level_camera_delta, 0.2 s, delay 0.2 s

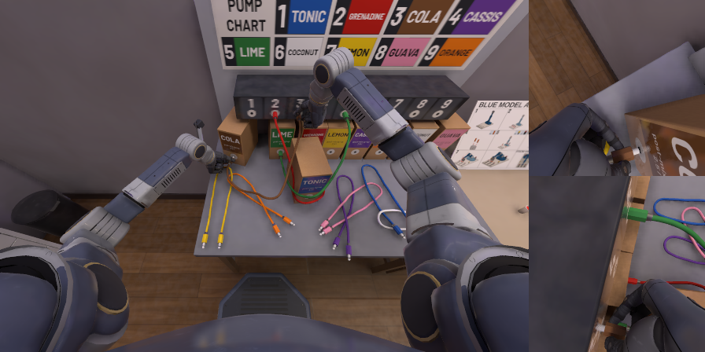R 126 411 548, -58 66 48, 71 70 -9, 4, tips 13 33 124, 18 59 125, 7 45 63, -10 43 56, -22 41 51. L -145 593 490, 73 59 34, 67 -71 -22, 5, tips 15 -32 124, 16 -59 125, 7 -45 63, -10 -43 56, -22 -42 51. Base. Head 0 55. Camera 1447, 0 82 57, 100 0 0

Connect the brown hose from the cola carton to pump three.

R500500504500500500496t509520493i502477490m500500500r500500500l501499501 L507499516494495502495t504468486i506531484m500500500r501501500l501500500 B500500500 E500500
